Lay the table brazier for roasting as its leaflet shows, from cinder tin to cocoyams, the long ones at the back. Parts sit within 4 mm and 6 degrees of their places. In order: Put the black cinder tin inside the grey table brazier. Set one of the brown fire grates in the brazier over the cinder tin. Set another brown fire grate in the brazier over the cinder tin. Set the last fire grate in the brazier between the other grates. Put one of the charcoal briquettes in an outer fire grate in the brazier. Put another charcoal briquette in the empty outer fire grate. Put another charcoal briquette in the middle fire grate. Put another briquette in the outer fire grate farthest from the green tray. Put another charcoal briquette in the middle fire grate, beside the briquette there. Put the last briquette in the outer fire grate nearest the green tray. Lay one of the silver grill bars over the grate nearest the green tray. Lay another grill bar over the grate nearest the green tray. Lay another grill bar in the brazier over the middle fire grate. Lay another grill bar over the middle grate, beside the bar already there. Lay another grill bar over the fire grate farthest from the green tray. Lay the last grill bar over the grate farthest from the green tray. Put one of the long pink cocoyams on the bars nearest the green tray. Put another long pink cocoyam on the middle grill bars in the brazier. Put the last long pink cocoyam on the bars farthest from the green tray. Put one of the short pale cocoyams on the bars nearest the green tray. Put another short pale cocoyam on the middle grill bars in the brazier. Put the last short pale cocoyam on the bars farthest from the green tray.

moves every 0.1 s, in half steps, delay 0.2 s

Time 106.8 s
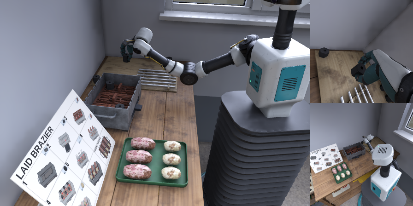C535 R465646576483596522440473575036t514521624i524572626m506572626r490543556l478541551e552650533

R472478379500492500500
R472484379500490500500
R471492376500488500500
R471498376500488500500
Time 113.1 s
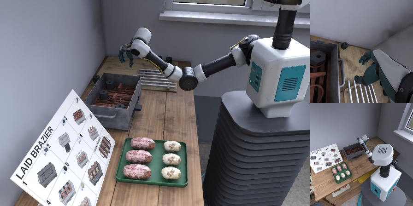C535 R472647562501598519428488568046t515516625i523577626m506577626r490540566l479539560e552651527

R554526606502506490500
R556524607501506492500
R555524609501504492500
R553522608501504492500
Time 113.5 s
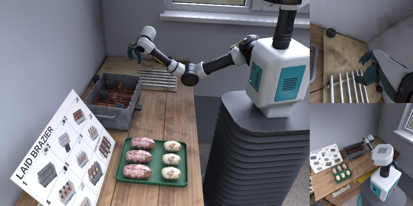C535 R483653583509598520430492571046t515516625i523577626m506577626r490540566l479539560e559654545

R553522608501504492500
R554522606501504494500
R554520606502502494500
R554520606502502494500
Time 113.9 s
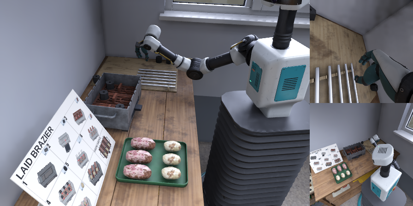C535 R493658604515597520431496573046t515516625i523577626m506577626r490540566l479539560e570653564

R553520608502502494500
R554522611501502494500
R555524609500502496500
R555524609502504496500
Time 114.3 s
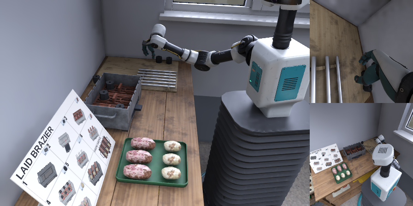C535 R504663627519596520432498573046t515516625i523577626m506577626r490540566l479539560e583647580

R554526606502504496500
R549526593502502496500
R538526573502500496500
R526518546
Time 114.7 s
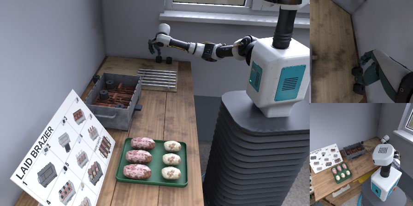C535 R513668645522595520434500575046t515516625i523577626m506577626r490540566l479539560e593639589

R513510521
hold
hold
hold
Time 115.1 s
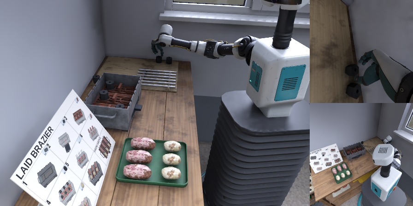C535 R516671652523595521433500575046t515516625i523577626m506577626r490540566l479539560e595637590

hold
hold
R503494497
R504494495
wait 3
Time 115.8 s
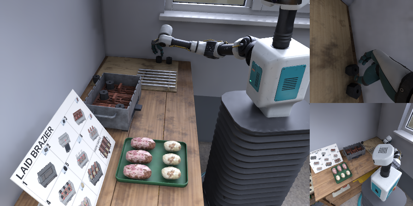C535 R516671651523595521433500575046t515516625i523577626m506577626r490540566l479539560e595637591

R504514500500502500500t500498500i500502500m500502500
R504532500
R505540498
R505530498
